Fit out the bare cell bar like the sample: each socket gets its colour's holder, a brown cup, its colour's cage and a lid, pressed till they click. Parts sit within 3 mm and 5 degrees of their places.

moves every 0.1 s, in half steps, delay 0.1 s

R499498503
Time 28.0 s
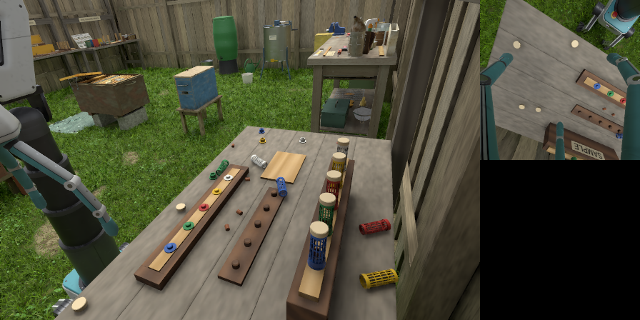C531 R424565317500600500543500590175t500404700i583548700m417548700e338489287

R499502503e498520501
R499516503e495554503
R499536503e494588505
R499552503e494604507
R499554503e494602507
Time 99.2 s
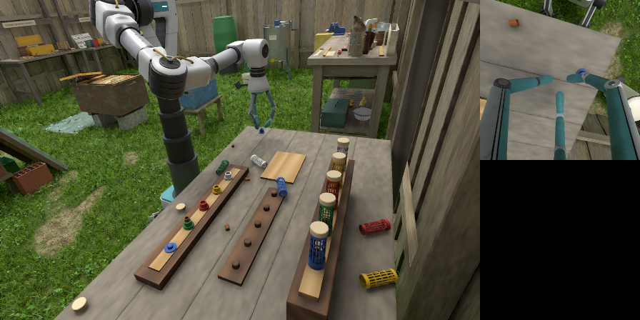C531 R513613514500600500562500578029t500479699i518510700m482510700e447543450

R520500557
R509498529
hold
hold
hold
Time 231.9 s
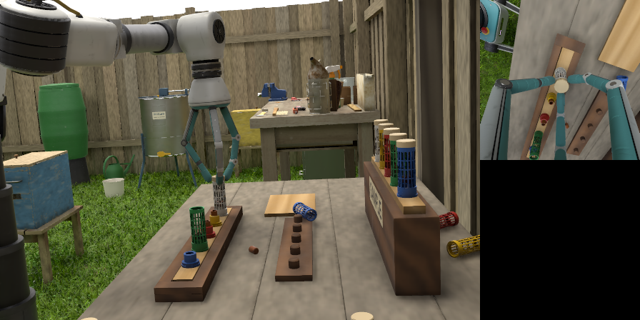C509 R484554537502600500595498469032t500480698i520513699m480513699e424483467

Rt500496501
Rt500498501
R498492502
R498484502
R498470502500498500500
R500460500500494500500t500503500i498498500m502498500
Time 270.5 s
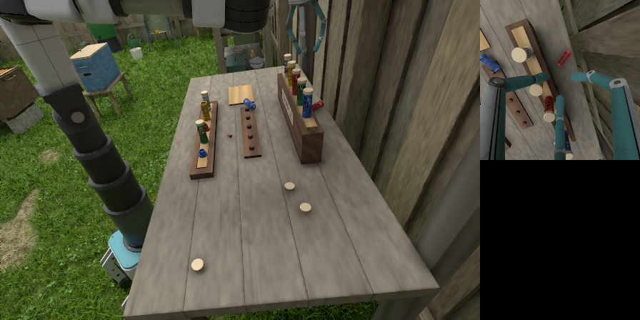C540 R546578469513599501564492423046t500471700i525515700m475514700e493522388

R522600501
R520606501500502500500
R518606501500500502500
R518608501500500508500
R518606501499500512500
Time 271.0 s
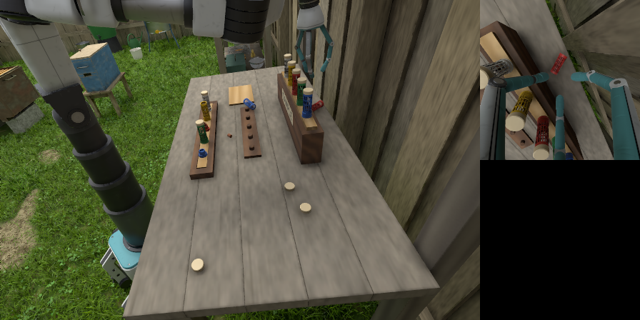C540 R551598469512599500559493420046t500471700i525515700m475514700e491530392

R518604501501500516500
R516594501501500516500
R510574498499500514500
R504552498500500510500
hold
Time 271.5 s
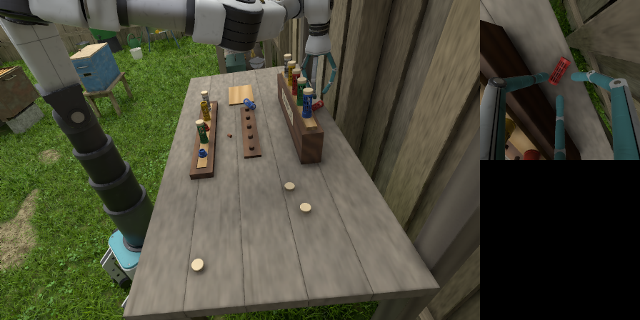C540 R554617469502600500560499420046t500471700i525515700m475514700e488535404

hold
R496502500
hold
hold
hold
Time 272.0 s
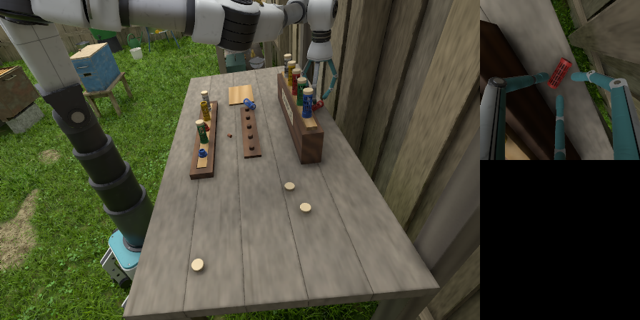C540 R554620469500600500560500420046t500471700i525515700m475514700e487535406

hold
hold
R496494498
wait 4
R494510500
R496524500
R494542498
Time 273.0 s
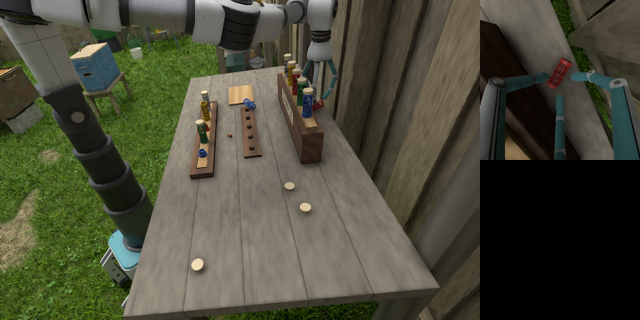C540 R554620469500600500560500420046t500471700i525515700m475514700e487536406

R496550498e487512531
R496544498
R496532500t500504500i497498500m504498500
R496516500t500506500i495497500m505497500
Rt500506500i495497500m505497500
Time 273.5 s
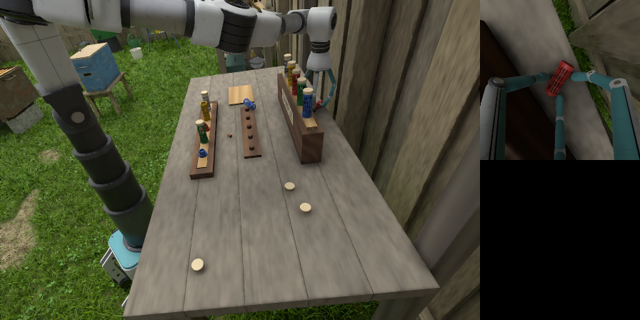C540 R554629469500600500560500420041t500473700i523514700m477513700e485538410

Rt500502499i498499499m502499499
Rt500505499i494496498m507496498
Rt500507498i492495497m509495497
Rm507495498
R494490500t500507498i495496498m506495498
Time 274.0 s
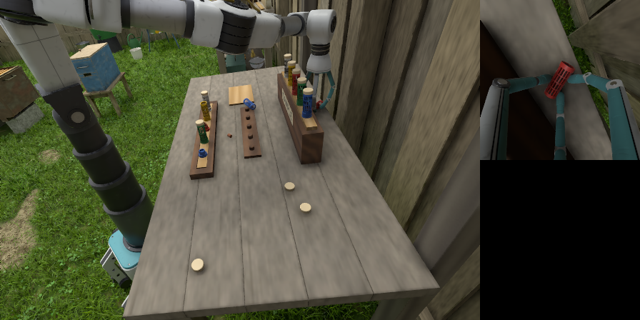C540 R554630469500600500560500420028t500477699i516511698m485511698e485538410

R494480500
R494458498
R494436498500500498500
R492414498500500492500
R486400499500500490500
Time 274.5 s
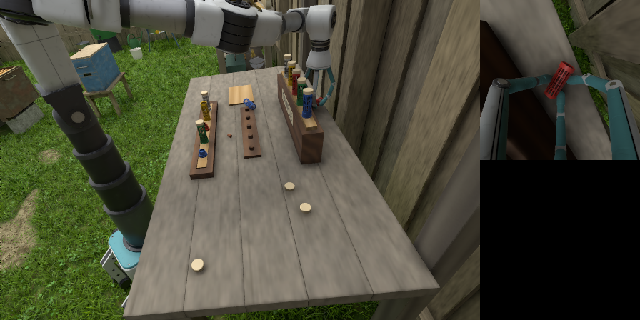C540 R554624469501600500560500420027t500478699i516511698m485511698e487536405

R480390497501500488500e525468437
R474386497500500490500e522464443
R474386497500500490500
R474386499500500490500
R474386499500500490500
